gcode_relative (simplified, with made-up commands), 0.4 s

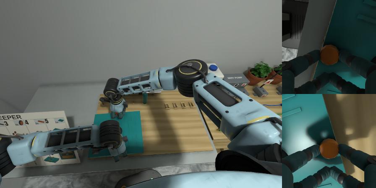R 471 9 85, 0 0 -100, 89 -45 0, 21, tips 18 -18 130, 19 19 131, -19 7 127, -19 -4 126. L 283 43 85, 0 0 -100, 99 12 0, 21, tips 19 19 130, 19 -18 131, -19 -5 126, -19 5 126. Base. Camera 127 -19 686, 59 -16 -79, -26 -97 0

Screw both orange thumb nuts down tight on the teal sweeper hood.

T1 G91 G1 X-7.0 Y13.8 Z-0.1 A0.1 B-0.1 C-49.1 S6.2
T2 G91 G1 X-14.0 Y7.4 Z-0.2 A0.4 B-0.1 C-48.7 S6.3
